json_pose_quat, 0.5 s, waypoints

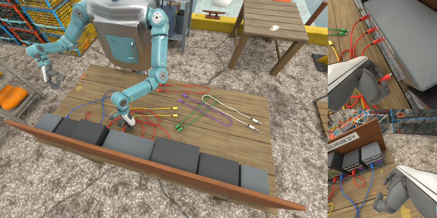R 456 -285 982, -1 83 -56, 74 -37 -56, 15, tips 17 26 107, 17 68 108, 6 43 75. L 591 152 856, 30 -51 -80, 6 -83 55, 1, tips 19 -35 106, 19 -57 108, 7 -45 62. Base. Camera 864 506 1672, -49 -16 -86, -27 96 -3
{"right": {"position": [0.456, -0.285, 0.982], "rotation": [0.430, -0.808, -0.358, -0.185], "gripper": 0.015, "thumb": [0.017, 0.026, 0.107], "index": [0.017, 0.068, 0.108], "middle": [0.006, 0.043, 0.075]}, "left": {"position": [0.591, 0.152, 0.856], "rotation": [0.281, 0.947, 0.073, 0.136], "gripper": 0.001, "thumb": [0.019, -0.035, 0.106], "index": [0.019, -0.057, 0.108], "middle": [0.007, -0.045, 0.062]}, "base": [0.000, 0.000, 0.000]}

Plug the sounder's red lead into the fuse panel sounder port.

{"right": {"gripper": 0.014, "thumb": [0.017, 0.026, 0.106]}, "left": {"position": [0.592, 0.151, 0.856], "rotation": [0.281, 0.947, 0.072, 0.136], "gripper": 0.000, "thumb": [0.019, -0.044, 0.101], "index": [0.021, -0.046, 0.101]}}
